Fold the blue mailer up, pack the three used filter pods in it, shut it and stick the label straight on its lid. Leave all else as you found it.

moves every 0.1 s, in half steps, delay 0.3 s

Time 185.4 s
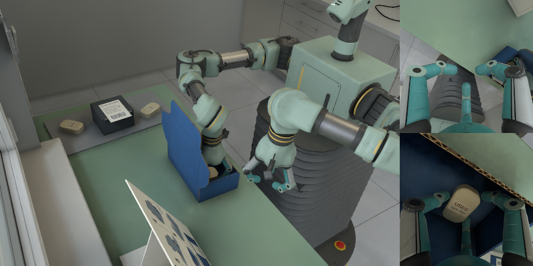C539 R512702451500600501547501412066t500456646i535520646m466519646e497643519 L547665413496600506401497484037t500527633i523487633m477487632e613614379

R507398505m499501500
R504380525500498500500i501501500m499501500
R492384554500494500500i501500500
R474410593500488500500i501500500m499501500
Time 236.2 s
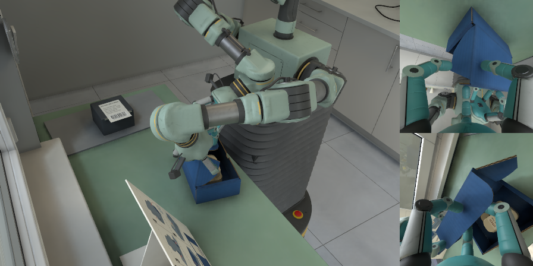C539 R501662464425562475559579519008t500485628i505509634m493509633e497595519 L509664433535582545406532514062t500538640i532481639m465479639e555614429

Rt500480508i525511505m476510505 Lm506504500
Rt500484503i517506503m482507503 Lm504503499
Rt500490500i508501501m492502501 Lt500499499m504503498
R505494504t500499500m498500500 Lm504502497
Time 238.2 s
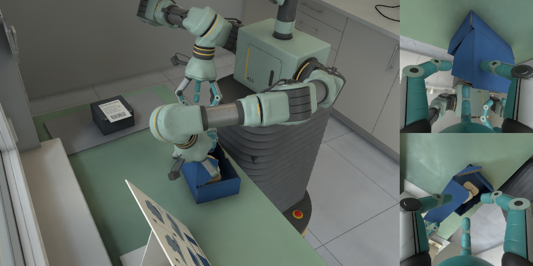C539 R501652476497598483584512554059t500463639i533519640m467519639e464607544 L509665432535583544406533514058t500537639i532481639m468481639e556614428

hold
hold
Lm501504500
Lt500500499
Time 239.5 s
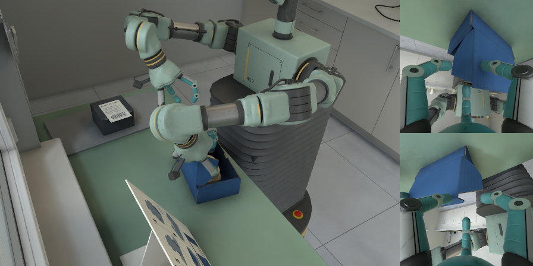C539 R491655479547588494549479584059t500463639i533519640m467519639e455623550 L509665432535583544406533514059t500537639i532481639m468481639e556614428

R511536494525502487500
R511530494527502486500 Lt500501500
R509522495
R506512499511500492500
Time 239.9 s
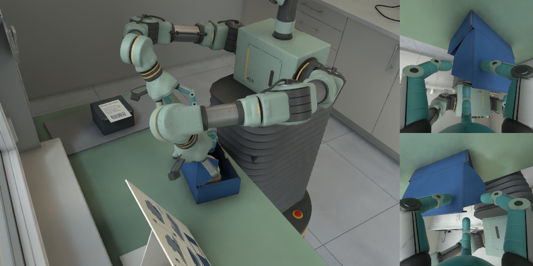C539 R490662477551586501542474587059t500463639i533519640m467519639e456626545 L509665432535583544406533514059t500537639i532481639m467481639e556614428

Lm501502499
R502500504502500499500 Lt500499500
hold
hold
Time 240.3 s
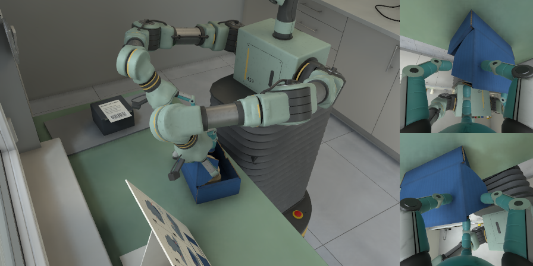C539 R491665476556583510541463584060t500463639i533519640m467519639e458628540 L509665432535583544406533514059t500538639i532481639m467482639e556614428

R508500503500520504500m502499499 L504500507493488504500m501501500
R513502502502540508500 L506500511488476507500
R517504502503556510500e473536535 L507502512484466508500m501501500
R516502501506564511500m501498500 L506500515482462509500m501501500
R518500500499572519500 L506500515484460508500
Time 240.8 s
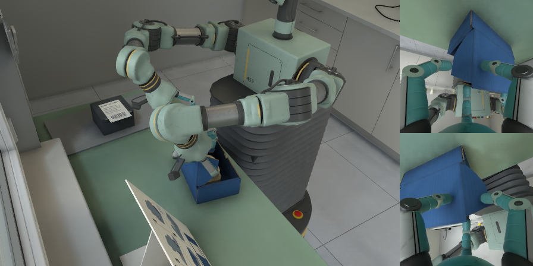C539 R491665476556583509542463583060t500463640i533519640m467520639e458628540 L509665432535583543406532513059t500537639i532481639m467482639e556614427

R519498497493574526500i499500499 L505500518487462509500
R523498488494556523500 L501502524491472505500
R525500480i498501499 L501502531495486503500
R529504482496514514500m500497500 L505504531495496507500m499501501
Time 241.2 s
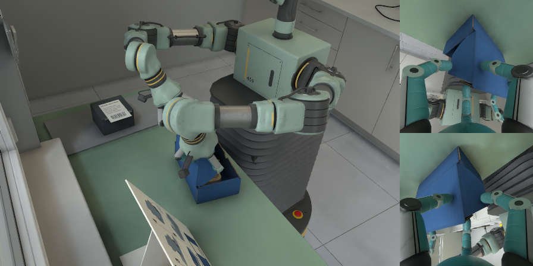C539 R493666475550586494568465565059t500463639i534518640m468520639e454633547 L509666434523588541404529493059t500537639i532481639m468481639e566616421

R530508493492504520500 L517508527491500518500
R536512504488500529500i497501500m499497500 L528512524488500529500
R539514509486498534500 L535514520486500534500
R531512508490498528500 L528512515490500528500
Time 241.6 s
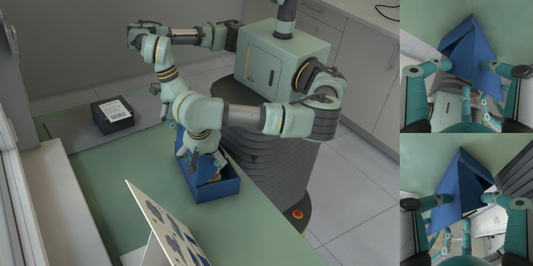C539 R496666473538591481584475547059t500463640i534518639m468519639e453632548 L509666437516590540405525481059t500537639i533481639m468481639e570618419

Rt500500499
Ri497500500
Rm500499500
Li499501499
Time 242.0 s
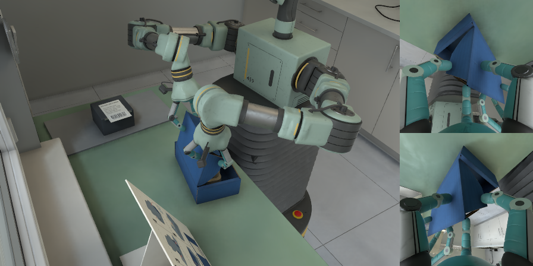C539 R501668473525594476587489548059t500462640i533519639m468518639e454630547 L513668440504594534403511480060t500537639i533481639m467481640e582622414

Rm500500501 Lt500500499m500501499
R504502503499500503500 L505500504499500503500
R515510508497498511500 L515508508495502512500
R527520513492496524500 L527518513489504522500
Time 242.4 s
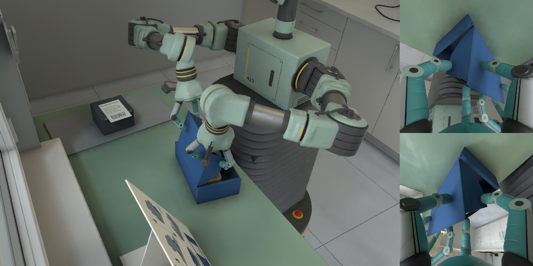C539 R502669473521594474587494549059t500462639i532519639m467518639e455629547 L514669440499594533402506480060t500537639i533481639m467481640e584623413

R538530516489496535500t500501501i498499501m501500500 L536528517484504533500
R540536515488496542500 L539536518482504539500m501501500
R539540513487496543500m501500499 L536538517481504542500t500500501
R533540512487496541500 L531538515482504539500i499500500
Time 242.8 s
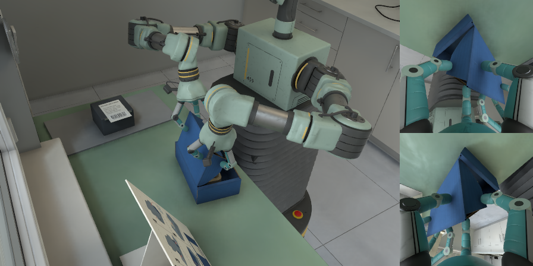C539 R503670474517595473587499550060t500462639i532519639m467518640e455628546 L515670441495595531402501481060t500538639i533481639m467481639e587625412

R523528508491496530500 L522528511486502530500
Rt500502500i498498499m501499499
R505506504 Lt500499500i499500500m502503500
L500500504t500498500i499500501
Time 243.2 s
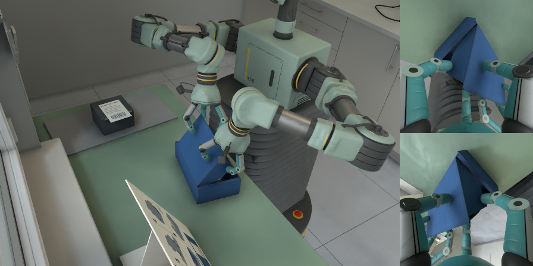C539 R509676476496594467583522551060t500462640i532520640m467519639e459624541 L520676443476595522404479484061t500538639i533482639m467480639e601631409

hold
Ri498498498
hold
R501502502500500500500t500502499m500499500 L500500504m502504499
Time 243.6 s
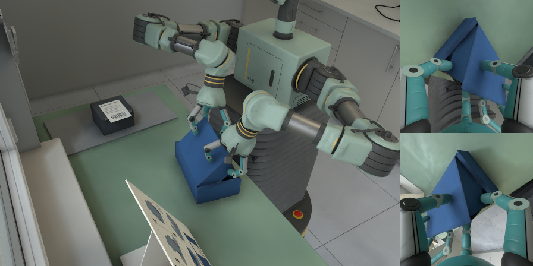C539 R510678476489593465581529551060t500462640i533519640m467519639e461622539 L522678443468593519405471485061t500538639i533481639m467480639e605633409

R508512503498500510500 L506510506496502509500t500498500
R514522506494500519500 L513520507491504518500m502505499
R516528509491490525500m500499501 L516526505491512525500i499500499
R515530510488482524500t500502500 L517528502493520526500
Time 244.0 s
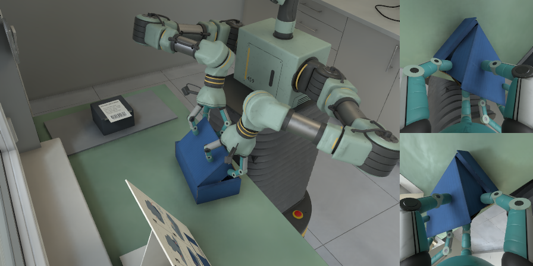C539 R510678476489593465581529551059t500462640i533519639m468519639e461622539 L522678444468593519405471485060t500538639i533481640m467480640e606633409

R510528511485478519500 L513528502499522523500i499501499
R507526510487478514500m501500500 L510526502501522520500
R506522508495480507500 L506522503501520511500
R506520503505480502500i498500500m500500499 L505518504496520500500
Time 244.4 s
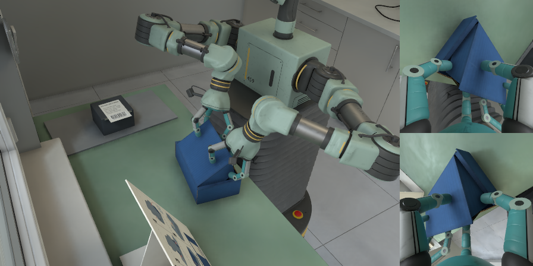C539 R511681477481590462577538552059t500462639i533518639m467518639e464620535 L523681444461590517408462490059t500538640i532481639m467481639e612637409

R505516502518482495500i499500501 L502516508490518485500m503503499
R506514499527484488500t500502500i501502501 L500514509486516473500
R508512498534484482500i501503502 L501512511486516465500t500499499i502497502
R511512499538484478500i502504502 L506512511485514458500i502496503m503503499
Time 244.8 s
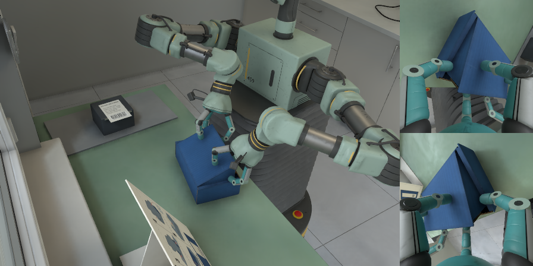C539 R513685478479586454566547559057t500463639i531517638m468519639e463622535 L525685444455586522412453502058t500537640i531483638m467482639e617641409

R513510500542492473500i502506503 L509510513485508451500i502495504
R516510501548500470500t500501501i503507503 L510510515484498448500i502493504
R518510500548510468500i503508503 L512510514484488445500t500501500i502493504
R514512501544514468500i503509503 L511510512488484447500i502492504
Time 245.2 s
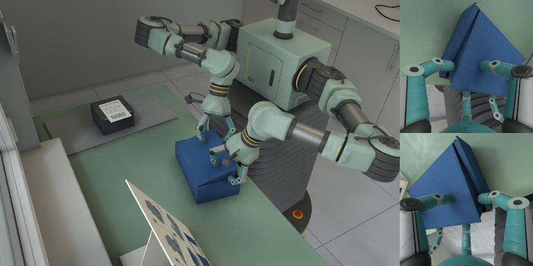C539 R514687478488594467563533570056t500463639i531514637m467519639e462623535 L525687445470594518406468513056t500536639i531485637m468482639e608637409

R511512503534514471500i504508503 L509512509493484456500t500501501i502492504m501500500
R506512503525512478500 L505510504495488469500i502490503m499498500
Li503489503
Ri505508503 L506508503i504488504m498498501
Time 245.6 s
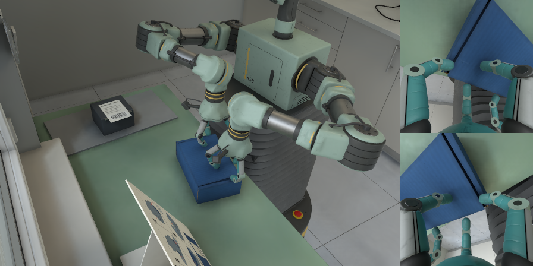C539 R515688478500599488567509574057t500463639i531517638m467519639e464626532 L527688446493599510401492514055t500537639i532485638m469484639e593630410

Rt500499500i506508503 L506506503502496495500i505490503
Li506492503
Rt500499500i507507503 Li507492503
Li508493503
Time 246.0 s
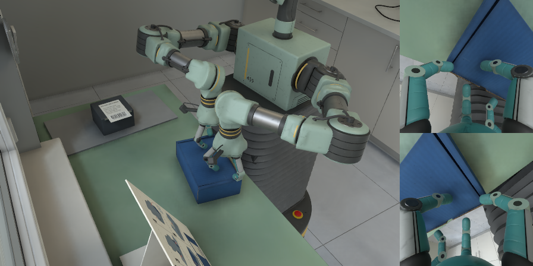C539 R516688478510599500571493570057t500464639i530519639m467519639e464628531 L528688446508599506401508508056t500537639i529481639m469482639e586627412

R502504508i508507503 L505502502501496497500t500501500i509493503
R497484515501506497500 L502476499502488499500
R487462527503514496500t500500499i509508504 L497446495500474500500i510493503
R473438544504524498500t500500499i509507503 L486426487496448502500
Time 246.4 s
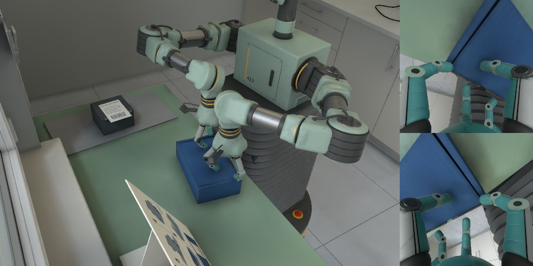C539 R516688478511599500571492570057t500463639i530518638m467519639e464628531 L528688446509599506401508507057t500537639i529481639m468482639e585627412

R460424557504532498500t500500501i499498499 L475420482495424503500i500503499
R450420572504540500500t500499501i495494497 L468424478494406506500i495506498
R445420579504546500500 L465428476496398505500i494506498
R440422584504548500500 L465428476497396506500
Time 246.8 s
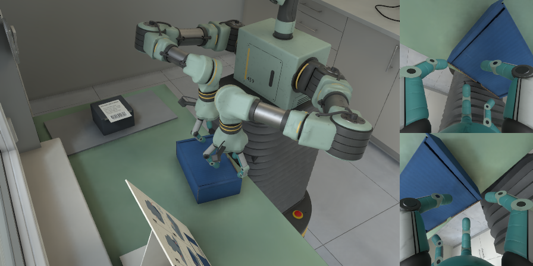C539 R514683482512599501576490564065t500463638i539526642m467519639e463626534 L527681445507599507401508491065t500538639i538474642m468482639e586625412

R444426582507548501500i498498500 L467432477498400505500i498502499
R458446563504534500500i499499500 L475450484500426504500
R477466537 L486470491499456503500
hold
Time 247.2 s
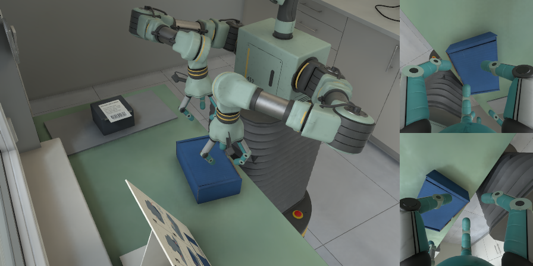C539 R505671493512599500589489544060t500462639i534520639m467519639e457620547 L521671441501600507419505441060t500538639i533480640m468482639e586621413

hold
hold
hold
hold
